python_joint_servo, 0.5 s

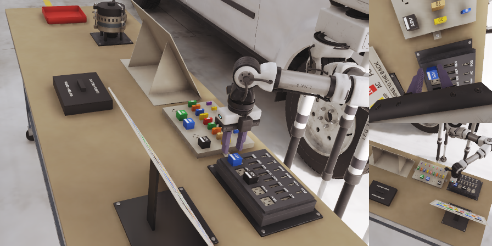R joints -76 104 84 109 75 91 56, 674 159 70, 0 0 -100, -100 0 0, 35. Torso joints 588. Base. Camera 1222 896 687, -40 -75 -52, -90 42 9
arm.servo_j([-1.332, 1.810, 1.468, 1.906, 1.311, 1.588, 0.985])
arm.gripper.move(0.035)
torso.move(0.588)
base.move(0.000, 0.000, 0.000)

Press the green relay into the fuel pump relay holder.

arm.servo_j([-1.095, 1.851, 1.475, 1.965, 1.276, 1.550, 0.693])
arm.gripper.move(0.038)
